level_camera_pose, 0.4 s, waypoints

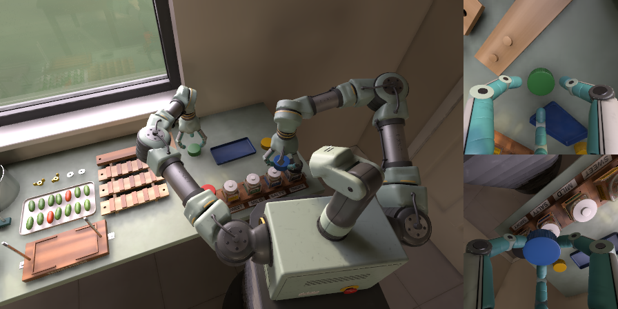R 188 761 611, 7 100 3, -70 3 71, 52, tips 0 -33 139, 29 19 138, -29 19 139. L -165 863 804, 0 100 0, -14 0 99, 69, tips 0 42 146, 37 -21 145, -37 -21 146. Base. Camera 929, 1 76 65, 100 -1 0
R547690403507600503430503571052t500500500i500500500m500500500 L459716451500600500486500599069t500500500i500500500m500500500 B500500500

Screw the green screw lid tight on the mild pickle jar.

R548691403507600503430502572038t500516493i481487492m520488490 L459716451500600500486500599068t500500501m501500500
